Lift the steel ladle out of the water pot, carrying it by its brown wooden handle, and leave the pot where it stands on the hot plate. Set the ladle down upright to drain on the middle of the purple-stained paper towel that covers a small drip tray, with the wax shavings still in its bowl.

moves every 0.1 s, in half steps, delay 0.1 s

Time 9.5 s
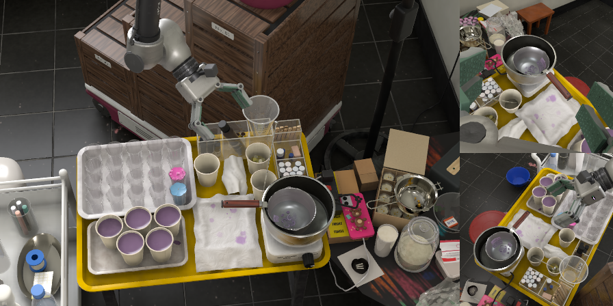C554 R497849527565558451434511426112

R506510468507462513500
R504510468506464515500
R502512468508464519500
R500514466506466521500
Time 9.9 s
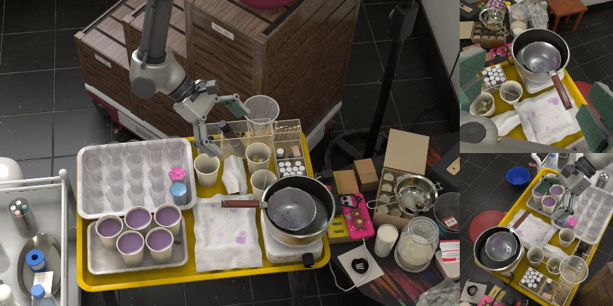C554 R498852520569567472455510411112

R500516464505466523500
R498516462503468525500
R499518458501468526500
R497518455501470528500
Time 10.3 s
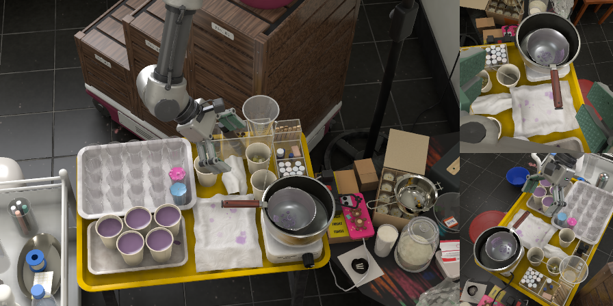C554 R497856512562578490476507403112

R497520453499472530500
R497520453497474530500
R499518458495478528500
R498514462493482523500
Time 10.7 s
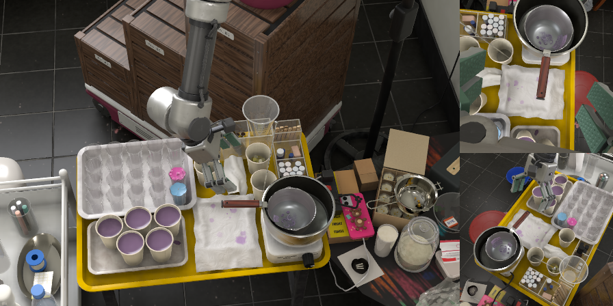C554 R497861502546589500494503400112

R499510472494486517500
R500506482497492512500
R501502492497496506500
hold
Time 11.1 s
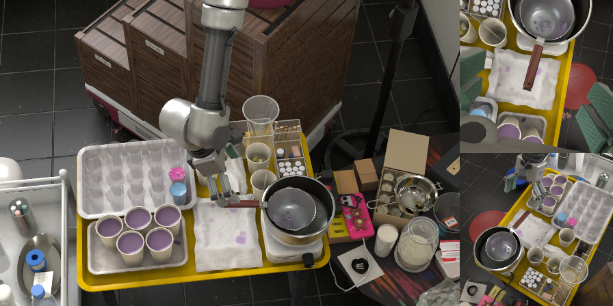C554 R497863497538592500501500400112

hold
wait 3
R498494504
R497492506
hold
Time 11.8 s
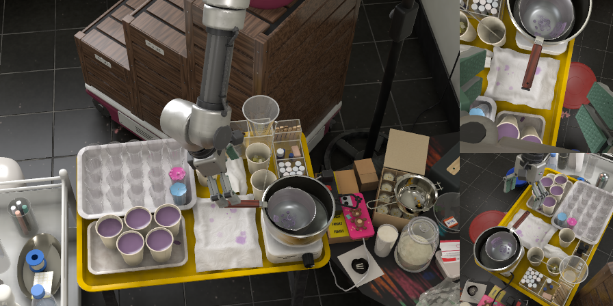C554 R496863497538592500501500400112

hold
hold
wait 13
R504510502500500502474
R510526503500500502460
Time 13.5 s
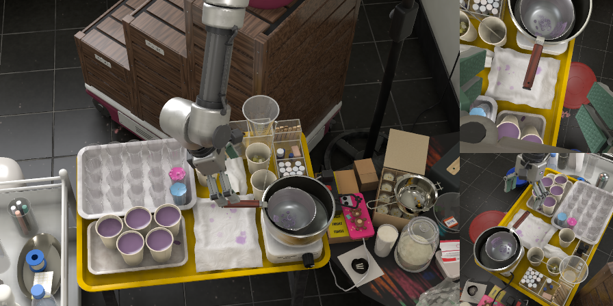C554 R497863498538593500501500400112

R520550504500500500460
R524566505500502500460
R528576505
R528572505500502502460
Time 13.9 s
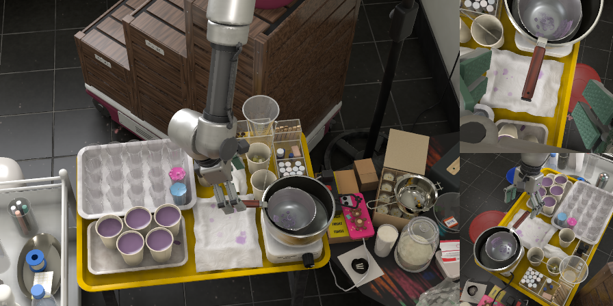C554 R501876498537593500500500400081

R524558505500500500465
R518542504
R512528501
R510518501
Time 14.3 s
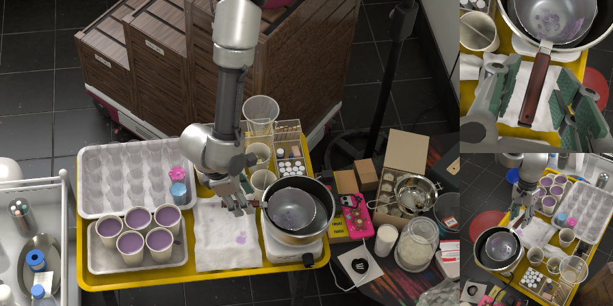C554 R505887499537593501500501400046

R504508502
hold
hold
hold
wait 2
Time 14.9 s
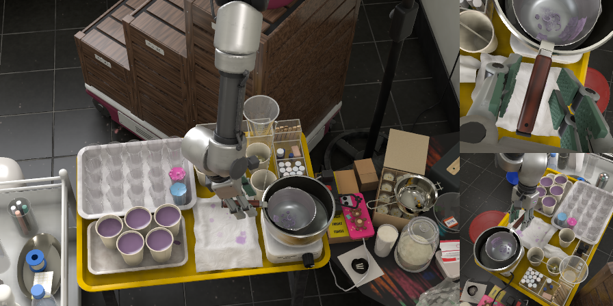C554 R506888499537593501500501400046

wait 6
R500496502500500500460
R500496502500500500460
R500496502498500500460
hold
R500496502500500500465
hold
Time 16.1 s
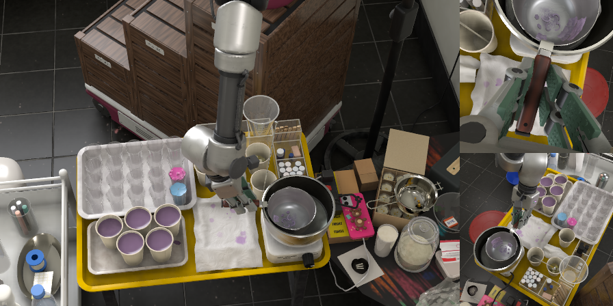C554 R506888499537593500500500400018

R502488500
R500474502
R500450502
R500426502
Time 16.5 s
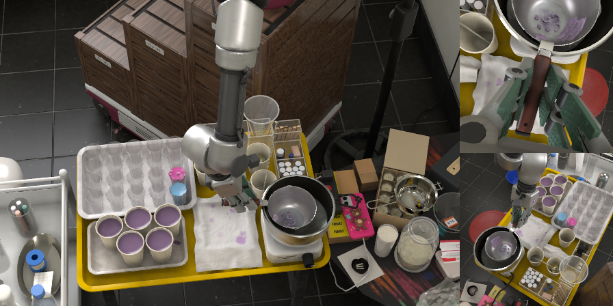C554 R506884499537593500500500400019

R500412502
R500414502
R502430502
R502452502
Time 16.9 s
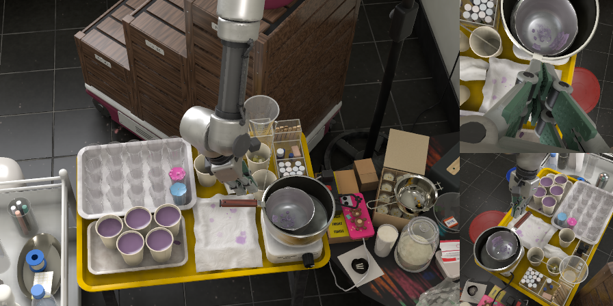C554 R506868498537593500500500400000

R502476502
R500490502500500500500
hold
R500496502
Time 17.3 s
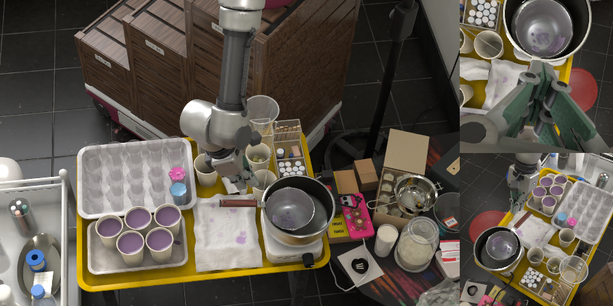C554 R506865498537593500500500400000

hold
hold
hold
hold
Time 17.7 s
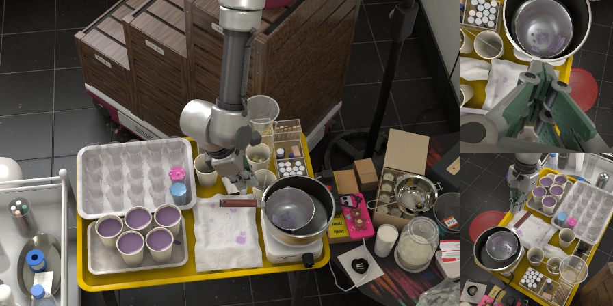C554 R506865498537593500500500400000

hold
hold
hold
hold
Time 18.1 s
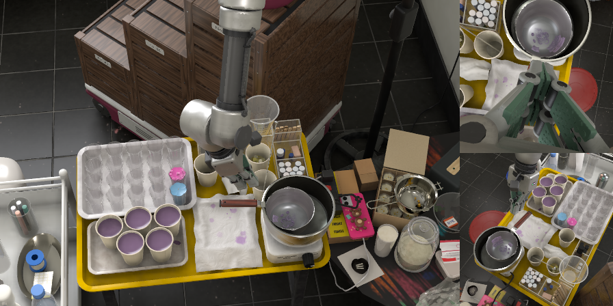C554 R506865498537593500500500400000

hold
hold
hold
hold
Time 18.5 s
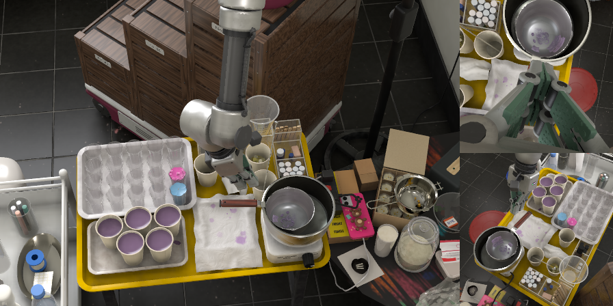C554 R506865498537593500500500400000

R500496502500500500540
R500496502500500500540
R500496502500500500540
R500496502500500500540
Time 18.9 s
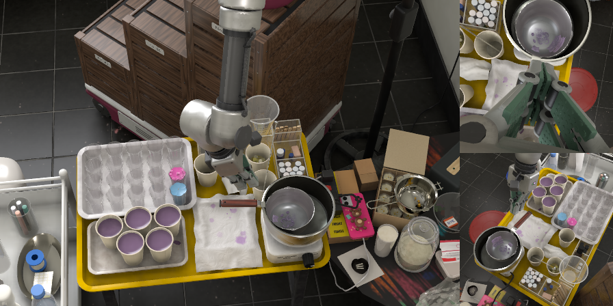C554 R506865498537593500500500400016

R500496502500500500532
hold
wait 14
R500500504
R494508503
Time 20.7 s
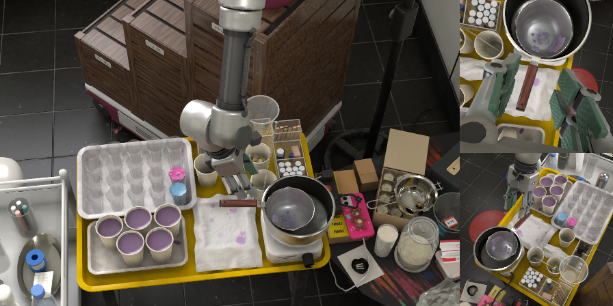C554 R506865498537593501500501400048

R487522505498502498497
R481542504498502496500
R481562504499504494500
R489572505
